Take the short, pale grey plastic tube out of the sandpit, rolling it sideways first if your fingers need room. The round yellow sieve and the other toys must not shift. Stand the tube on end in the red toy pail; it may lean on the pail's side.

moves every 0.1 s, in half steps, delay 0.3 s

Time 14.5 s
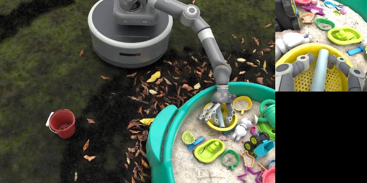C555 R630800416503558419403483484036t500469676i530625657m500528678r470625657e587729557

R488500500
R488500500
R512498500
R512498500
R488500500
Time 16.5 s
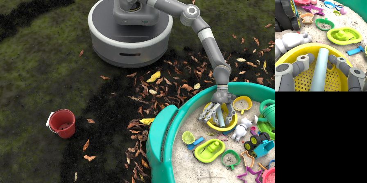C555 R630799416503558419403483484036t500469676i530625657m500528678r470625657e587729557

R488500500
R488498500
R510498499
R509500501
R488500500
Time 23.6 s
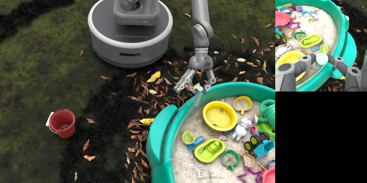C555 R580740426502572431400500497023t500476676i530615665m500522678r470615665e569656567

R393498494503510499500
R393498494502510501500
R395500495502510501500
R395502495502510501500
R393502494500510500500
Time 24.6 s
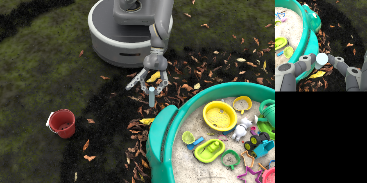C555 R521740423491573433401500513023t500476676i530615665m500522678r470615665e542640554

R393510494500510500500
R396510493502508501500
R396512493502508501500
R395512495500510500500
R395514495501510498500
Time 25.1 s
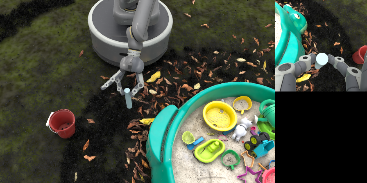C555 R492742422485575435402500522023t500476676i530615665m500522678r470615665e527637546

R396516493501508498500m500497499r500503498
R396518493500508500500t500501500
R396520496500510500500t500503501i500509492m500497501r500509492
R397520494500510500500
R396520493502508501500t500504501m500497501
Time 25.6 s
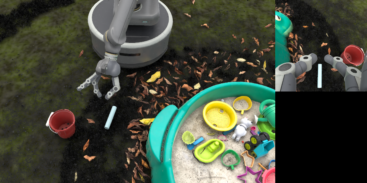C555 R463747420480575437405500530017t500478675i530615665m500518677r470617664e511638537

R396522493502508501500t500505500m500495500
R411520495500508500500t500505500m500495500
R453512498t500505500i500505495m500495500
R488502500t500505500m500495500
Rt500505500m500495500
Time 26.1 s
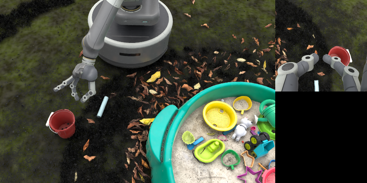C555 R435753418475576440407500538006t500483676i530620662m500513678r470624657e497645528

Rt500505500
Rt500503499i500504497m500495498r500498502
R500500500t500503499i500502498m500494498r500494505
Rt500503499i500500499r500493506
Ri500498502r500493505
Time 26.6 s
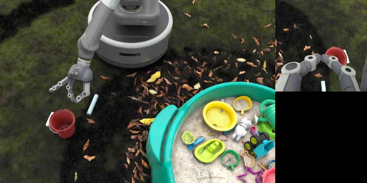C555 R433753418475576440408500538000t500488676i530620661m500509679r470624657e496645528

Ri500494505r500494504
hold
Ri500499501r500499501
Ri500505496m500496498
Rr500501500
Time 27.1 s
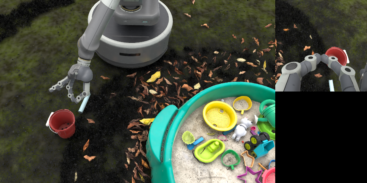C555 R433753418475576440408500538000t500488676i530614666m500508679r470614665e496645528

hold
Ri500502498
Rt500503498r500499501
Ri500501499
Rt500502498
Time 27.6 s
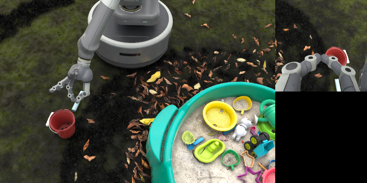C555 R433753418475576440408500538000t500489676i530617664m500508679r470615665e496645528

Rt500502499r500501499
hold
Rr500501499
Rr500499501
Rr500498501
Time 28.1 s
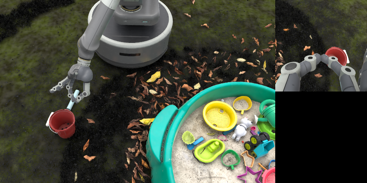C555 R433753418475576440408500538000t500488676i530615665m500508678r470615665e496645528

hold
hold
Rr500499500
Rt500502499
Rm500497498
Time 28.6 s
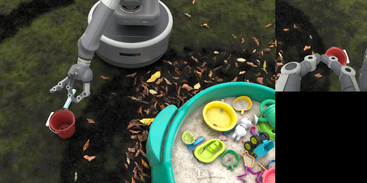C555 R433753418475576440408500538000t500488676i530615665m500508678r470613666e496645528

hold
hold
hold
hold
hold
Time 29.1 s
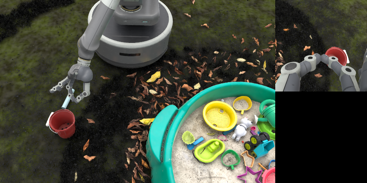C555 R433753418475576440408500538000t500488676i530615665m500508678r470612666e496645528

R492512514501500498500t500501499i500505496m500497499r500501500
R482528527503500499500t500494500m500505500r500504498
R473540540504500498500t500482501i500509493m500518501r500508494
R470550547505500499500t500480500i500508493m500525500r500510492
R464558555505500499500t500481500m500521500
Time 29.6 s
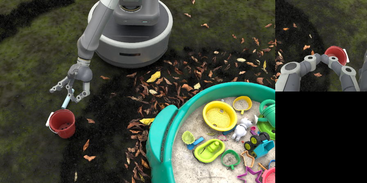C555 R431756421475576440408500539000t500487675i530617664m500509678r470614665e493644529

R464562558506500497500m500511500e421502517
R469550549t500494500e419504520
R482534531504500498500r500501499e420504527
R485524522
R486522520t500501500m500499500
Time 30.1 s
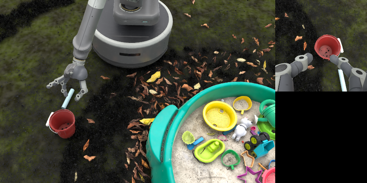C555 R423771435476580444408500539046t500465676i530624657m500533678r470624657e473644533

R488522521
R489520519503500499500
R483528525504500498500
R474548541504498498500
R459568559506500497500e422534527
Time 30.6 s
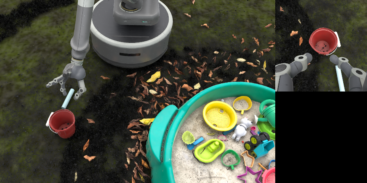C555 R419777441476581446408499539045t500465676i530625657m500533678r470625657e457646540

R460574562506500497500e436536519
R462576561506500497500e436542519
R460576562506500497500e430548525
R462576559506500497500e435550525
R465572553506500497500e443548523
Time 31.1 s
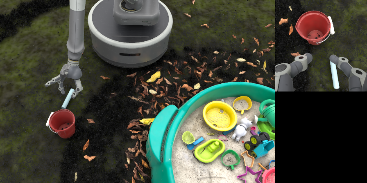C555 R410794455479584450408500539045t500465676i530625657m500533678r470625657e439656545

R470564547e452544519
R475552539503502499500e463536516
R482538527503502499500e475528511
R492518514
R500504504
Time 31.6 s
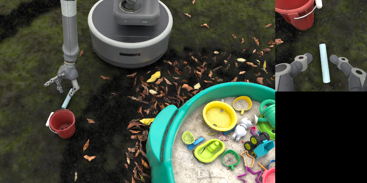C555 R401813469481587455408500539045t500465676i530625657m500533678r470625657e425668551

hold
hold
R495514488500502500500t500501500m500498500
R492530474500506500500t500503499i500497502m500495499r500496503
R491540467501510498500t500503500i500500499m500498500r500500501
R489542466500510500500t500503499i500499501m500496499r500499501
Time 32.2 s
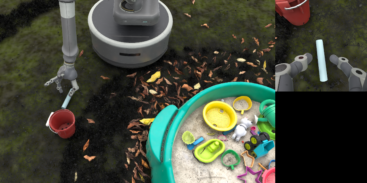C555 R400816471480587455408500540044t500465676i530625657m500533678r470625657e423671551

R490546469500508500500t500501500i500502498m500501500r500502498
R493546473m500501500
R494540478
R495532485
R496522491
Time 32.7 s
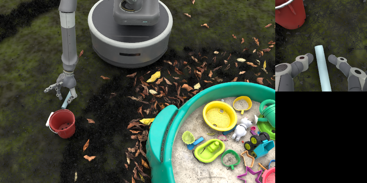C555 R397827463478588457411501546038t500468675i530624658m500529678r470623658e424683540

R500514496
R499506497
hold
hold
R500502500t500503500m500496500
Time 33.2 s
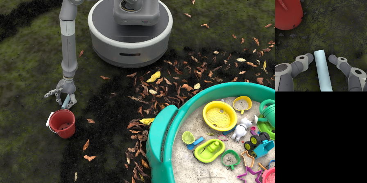C555 R396834459478588457411500546039t500468675i530624657m500530678r470624657e423688538

Rt500504500
Rm500496500
Rt500504500m500496500
Rt500505500m500496500
Rm500496500
Rt500505500m500496500
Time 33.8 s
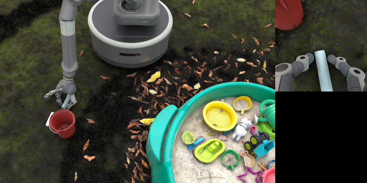C555 R396834459478588457411501546033t500469676i530624657m500526678r470624657e423688538

Rt500505500m500496500
Rt500501500m500500501
Rt500503499i500499502m500498499r500499502
R497502501i500498503r500498503
R499494502501502503500t500504499i500495504m500496499r500495504
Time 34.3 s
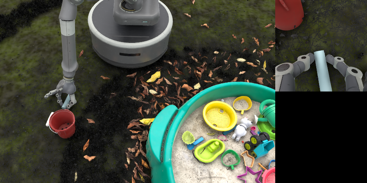C555 R396834459479587457411501546027t500471677i530624657m500522678r470624657e423688538

R499486502m500497499
R499474502
R500466504500502500500i500502498
R502456508500504500500
R505450512499504502500
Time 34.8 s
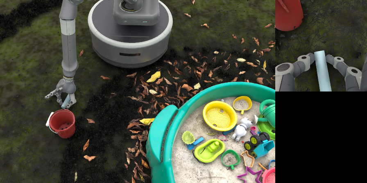C555 R396831460477587457412500547026t500472676i530615665m500521678r470615665e424685538

R506444517496502502500
R506442522494502503500
R505440524494504503500e488458553
R506442526494506503500e493458552
R507442525494510503500
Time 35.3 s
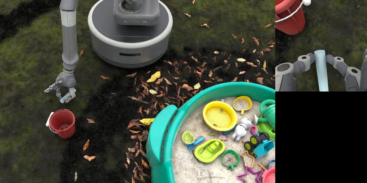C555 R397817464474585455413500550025t500472676i530614666m500521678r470614666e425673545

R509442524494514503500
R508440523493516505500
R506440522492516507500
R504438516491518508500
R506438513491518508500e521462524
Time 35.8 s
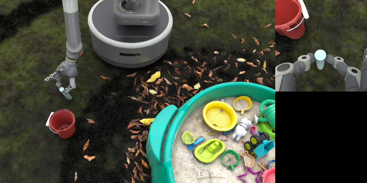C555 R399800470466581453419500559025t500473676i530614666m500521678r470614666e427661556

R506442510492516507500e521466519
R502448508492514507500e525468512
R502456501494510506500
R502466501495508504500
R502482501498506503500
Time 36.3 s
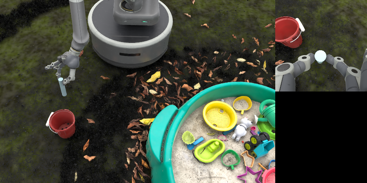C555 R400784474453574452429500571025t500473676i530614666m500521678r470614666e433650562

R500496500
hold
hold
Rr500505496
Rt500503499i500504496m500497499e511494493
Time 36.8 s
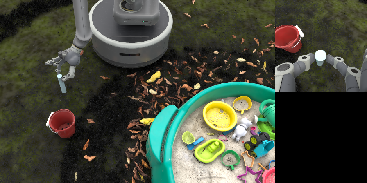C555 R400779474449572453432500574025t500473676i530614666m500521678r470614666e437647562

Ri500504497r500504497e525488480
Re533486475
Rm500496499e536486474
Re536488474
Re533488475
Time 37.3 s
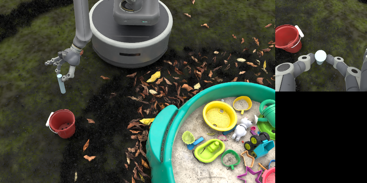C555 R400779474449572453432500573024t500473676i530616664m500521678r470617664e441646558

Re530490476
R500498500e532492477
Re531494479
R500494496e528492484
R502484489e525490493
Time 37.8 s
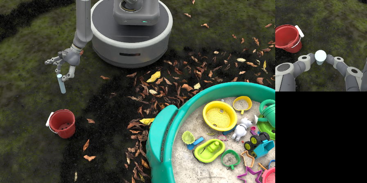C555 R400779474449572453432500573024t500473676i530618663m500521678r470618663e450643552

R501472482500498500500e525486501
R501464475
R501460466501498498500
R502458457501496498500
R502462448
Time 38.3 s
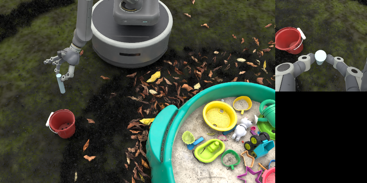C555 R400774470450572453431500573024t500473676i530618663m500521678r470618663e457640550

R503464439502496501500
R503468435502496501500
R502474432501496498500
R502480432501496498500
R504484438500496500500
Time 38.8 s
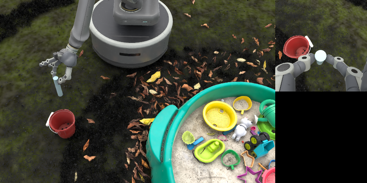C555 R401764455452573452429500570024t500473676i530618663m500521678r470618663e468638544

R504488438e575534435
R501492434500498500500e579546428
R504494429502496501500e566552434
R502498432502496501500e543552446
R502504437e526550455
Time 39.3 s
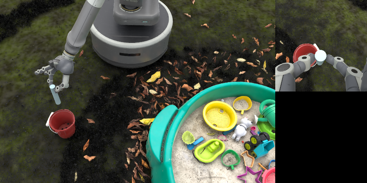C555 R402760437455574450426500568024t500473676i530618663m500521678r470618663e486647527

R501506445500498500500e516544465
R502506453e507538472
R500506463500498500500e503530479
R502508473e500522484
R500504484e498510492
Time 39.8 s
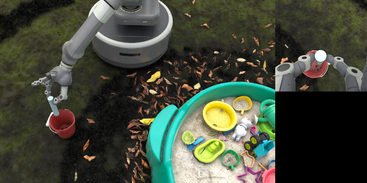C555 R402761421456575450425500566024t500473676i530618663m500521678r470618663e494660515

Re498502499
R500498500497498501500
hold
hold
R505516496501500498500
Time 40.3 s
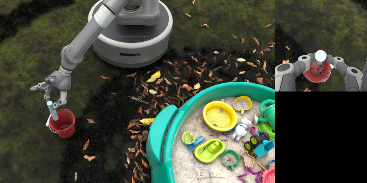C555 R402762417457575449424500565024t500473676i530618663m500521678r470618663e494663513

R507532492
R508546491503500499500
R507552492503500499500
R508566493
R505572496501500498500
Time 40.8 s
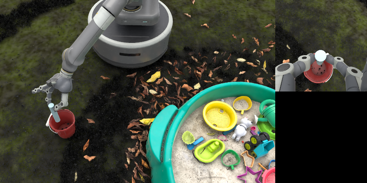C555 R404768415457575450424500565024t500473676i530618663m500521678r470618663e493666511

R504574498
R501572498
R501568498
R501562498
R500554500
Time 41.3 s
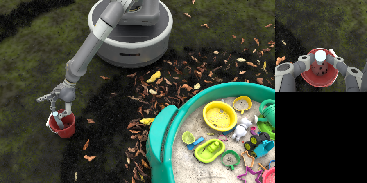C555 R405788414458577451424500565024t500473676i530618663m500521678r470618663e487675506

R502544501
R500536500
R501528498
R501520498
R500512500
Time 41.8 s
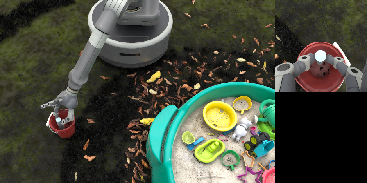C555 R405802414458576451424500565024t500473676i530618663m500521678r470618663e479682505

R502508501
hold
hold
Rm500498500
Rt500501500m500499500
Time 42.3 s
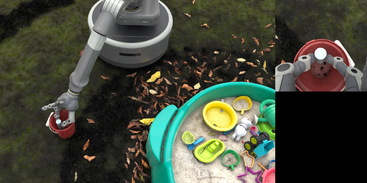C555 R405805414458576451424500565023t500474676i530618663m500520678r470618663e477683505

Rt500499500m500501500
Rt500497500m500502500
Rt500496500m500504500
hold
Rt500499500i500503497m500505500r500503497
Ri500505496r500505496
R500498500
R502488504
R505472507t500496500i500505496m500505500r500505496
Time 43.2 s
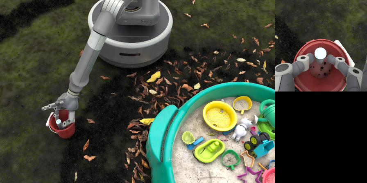C555 R405805414458576451424500565032t500470676i530618663m500526678r470618663e477683505

R511456513t500488500m500513500
R517444519t500485500m500515500
R523430527
R527422534
R528420535
